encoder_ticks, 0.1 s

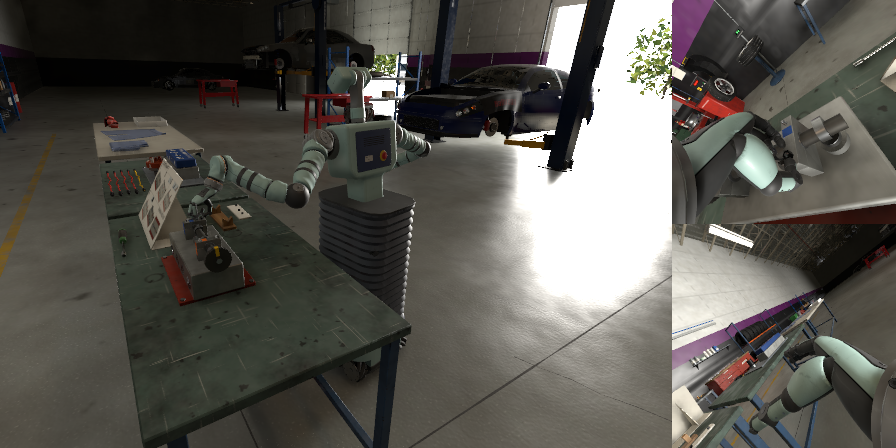R joints -6 73 -23 111 23 35 97, 402 -275 149, 21 98 -5, 98 -20 9, 81, tips 13 -10 103, 18 89 104, 3 90 105. L joints -35 47 62 106 70 -115 99, 109 728 166, 0 0 -100, 16 -99 0, 11, tips 14 -23 91, 15 -56 92, 5 -36 62. Torso joints 227. Base. Camera -1099 1230 666, 66 -64 -38, -69 -72 2
1975,2881,1783,3316,2315,2447,3157,81,13,-10,103,18,89,104,3,90,105,1653,2584,2757,3256,2849,742,3174,11,14,-23,91,15,-56,92,5,-36,62,227,0,0,2048

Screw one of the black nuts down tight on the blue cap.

1975,2881,1783,3316,2315,2447,3157,81,13,-10,103,18,89,104,3,90,105,1655,2587,2755,3255,2851,735,3183,4,14,-28,91,15,-51,92,5,-36,62,227,0,0,2048
